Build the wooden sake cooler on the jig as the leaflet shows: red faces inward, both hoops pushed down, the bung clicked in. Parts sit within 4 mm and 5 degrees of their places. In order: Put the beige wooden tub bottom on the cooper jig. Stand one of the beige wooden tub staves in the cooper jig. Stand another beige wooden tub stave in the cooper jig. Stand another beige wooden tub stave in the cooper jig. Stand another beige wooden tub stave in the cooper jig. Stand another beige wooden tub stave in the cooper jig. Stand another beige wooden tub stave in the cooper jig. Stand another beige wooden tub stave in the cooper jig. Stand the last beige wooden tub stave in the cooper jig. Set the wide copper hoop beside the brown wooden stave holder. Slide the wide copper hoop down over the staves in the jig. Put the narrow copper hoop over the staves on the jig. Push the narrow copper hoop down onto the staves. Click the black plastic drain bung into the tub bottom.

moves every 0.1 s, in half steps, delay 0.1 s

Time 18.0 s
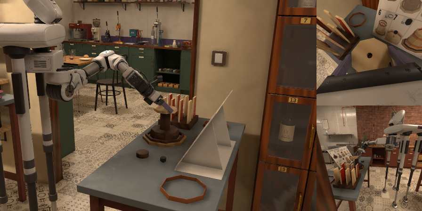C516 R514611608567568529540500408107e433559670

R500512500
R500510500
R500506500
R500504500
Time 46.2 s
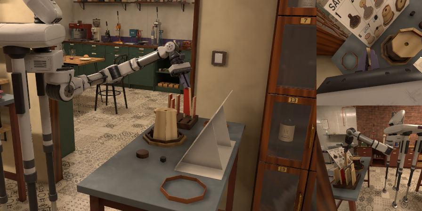C516 R541588628534582453414507450009e439579670

R491510460500538500500
R489512456501538498500
R485514454501538498500
R484516452501538498500
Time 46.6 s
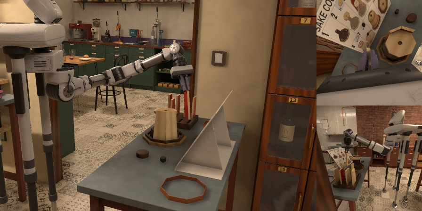C516 R539591619520582446403508477009e445580666

R484522449500536500500
R480526447500536500500
R476528445501538498500
R476530447501538498500
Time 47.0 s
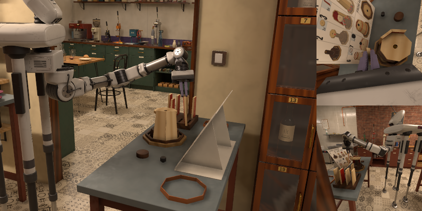C516 R535595608505581442401509505009e450583661

R475530451498538499500
R475528460498536499500
R482520477500528500500
R489510490500518500500
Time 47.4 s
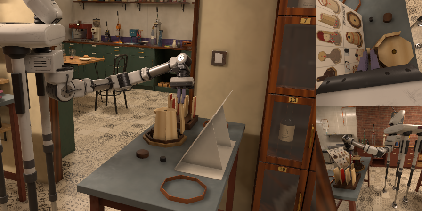C516 R529602598490581442406510532009e454587657

R495504497500510500500
hold
hold
R496502503
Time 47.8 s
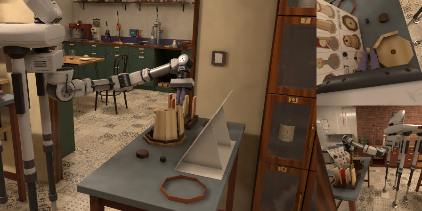C516 R528603598486581443408510538009e456587656

R491506504502500501500
R491508504503500504500e490490511
R491510504e492486512
R494512504
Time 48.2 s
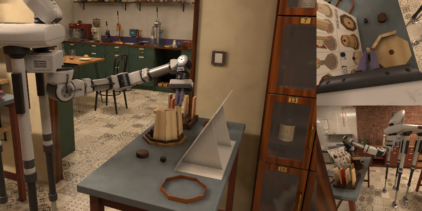C516 R527604599485582444408508538009e455587657

R495516502
R496518503
R497516501499500497500
R497514501
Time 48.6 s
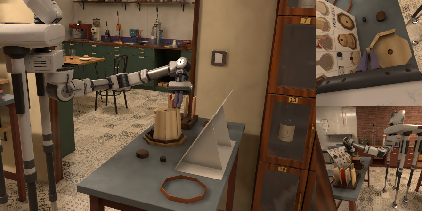C516 R526608599485582444408509538009e453588659

R499512502
R500510500
R500508500
hold
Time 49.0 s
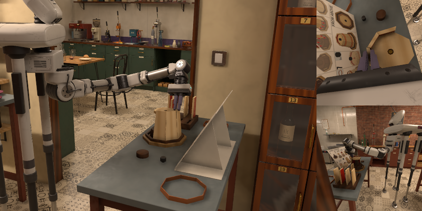C516 R525610599485582444408510538009e452590659

hold
R500502500500498500513
hold
hold
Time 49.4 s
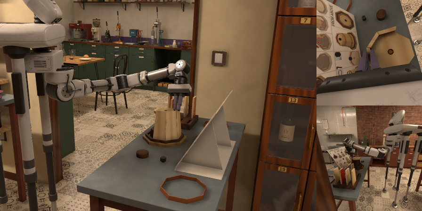C516 R525610599486581444408510537009e452590660

hold
hold
hold
R500496500
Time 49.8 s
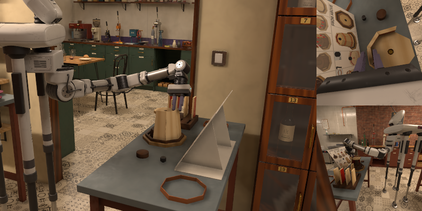C516 R525610599486581444408510537022e452590660

R500482500
R500470500500498500500
R503472499500488500500
R503482499497478501500
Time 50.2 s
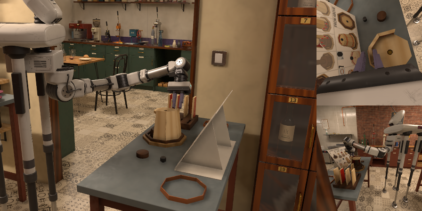C516 R525606599487582444407510535022e452588659

R504486502497470501500
R507488504496464503500
R507488504496462503500
R507490504496462500500
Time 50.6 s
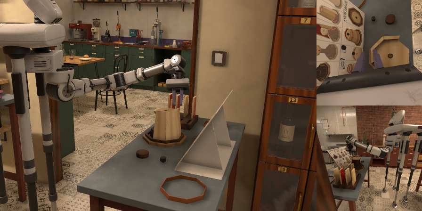C516 R527603600502580440401509509022e447588665

R508490506496462500500
R507490508496464500500
R509490509496464500500
R509490509496462500500
